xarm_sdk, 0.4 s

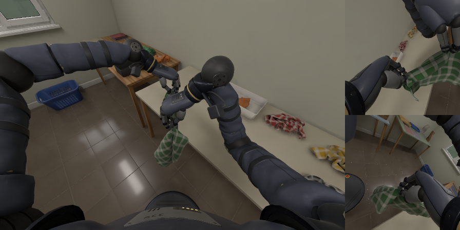R 366 -2 1132, 0 0 -100, 0 100 0, 0, tips 18 50 120, 24 58 126, 4 53 124, -13 51 122, -27 52 109. L 545 0 1133, 0 -18 -98, -1 98 -18, 0, tips 22 -47 121, 23 -59 126, 5 -47 122, -13 -49 122, -28 -52 110. Base. Head 0 50. Camera 128 0 1473, 64 0 -77, 0 -100 0
right.set_servo_cartesian([366.4, -1.5, 1132.1, 179.9, 0.2, -179.9])
right.set_gripper_position(0)
right.move_thumb(17.7, 50.0, 120.5)
right.move_index(23.9, 58.5, 126.0)
right.move_middle(3.6, 53.4, 124.2)
right.move_ring(-12.6, 50.6, 121.5)
right.move_little(-27.2, 52.5, 109.1)
left.set_servo_cartesian([545.0, 0.4, 1133.5, -169.8, 0.0, -179.6])
left.set_gripper_position(0)
left.move_thumb(22.0, -47.1, 121.2)
left.move_index(22.5, -59.5, 126.5)
left.move_middle(4.7, -47.5, 121.7)
left.move_ring(-12.7, -49.4, 121.9)
left.move_little(-27.9, -51.5, 109.6)
base.move(0.0, 0.0, 0.0)
head.move(-0.1, 50.1)

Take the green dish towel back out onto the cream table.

right.set_servo_cartesian([365.7, -1.7, 1132.4, 179.9, 0.2, -180.0])
right.move_thumb(20.7, 76.5, 103.7)
right.move_index(19.2, 34.8, 114.9)
right.move_middle(4.6, 44.7, 119.7)
right.move_ring(-12.6, 50.5, 121.5)
right.move_little(-27.2, 52.4, 109.1)
left.set_servo_cartesian([544.9, 0.2, 1133.8, -169.8, 0.1, -179.6])
left.move_thumb(20.2, -75.8, 103.5)
left.move_index(19.3, -34.2, 115.1)
left.move_middle(4.7, -44.8, 120.0)
left.move_little(-27.7, -52.4, 109.6)
base.move(0.1, 0.0, -14.7)
